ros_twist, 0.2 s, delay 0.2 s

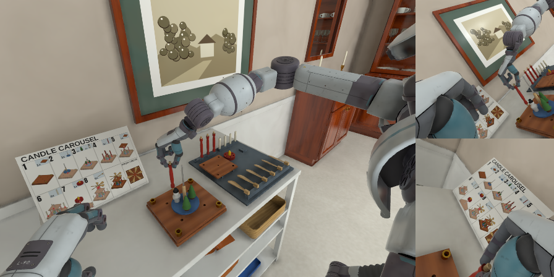R 776 224 190, 4 3 -100, 87 50 5, 3, tips 22 41 152, 24 74 154, 9 56 79. L 559 600 295, 37 -35 -86, -61 60 -51, 62, tips 22 -17 153, 30 -99 154, 6 -99 154. Camera 224 640 664, 56 -68 -47, -77 -63 -2

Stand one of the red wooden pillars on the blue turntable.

right_twist: {linear: {x: -0.038, y: 0.091, z: -0.027}, angular: {x: 0.00, y: 0.00, z: 0.00}}
right_gripper: {position: 0.000}
right_thumb: {thumb_x: 0.000, thumb_y: 0.000, thumb_z: 0.000}
right_index: {index_x: 0.000, index_y: 0.000, index_z: 0.000}
right_middle: {middle_x: 0.000, middle_y: 0.000, middle_z: 0.000}
left_twist: {linear: {x: 0.000, y: 0.000, z: 0.000}, angular: {x: 0.00, y: 0.00, z: 0.00}}
left_gripper: {position: 0.062}
left_thumb: {thumb_x: 0.000, thumb_y: 0.000, thumb_z: 0.000}
left_index: {index_x: 0.000, index_y: 0.000, index_z: 0.000}
left_middle: {middle_x: 0.000, middle_y: 0.000, middle_z: 0.000}
